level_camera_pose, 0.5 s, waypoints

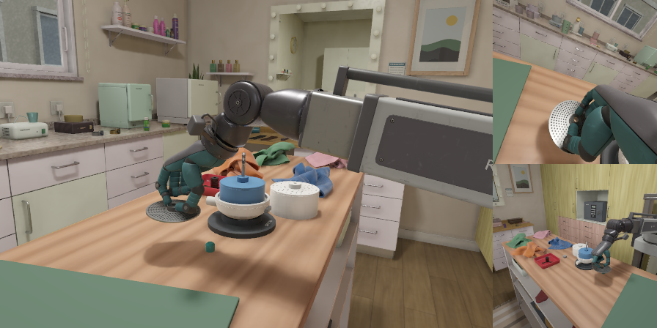R -120 210 552, -18 97 -19, -74 -1 67, 1, tips 17 31 104, 18 63 104, 7 32 73, -8 28 66, -17 31 57. Base. Camera 284, 1 22 98, 100 -3 0
R470553388482597481426499567001t500500500i500500500m500500500r500500500l500500500 B500500500

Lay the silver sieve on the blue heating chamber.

R487532407482597481425499566000t501507496i501493497m500500499r500500498
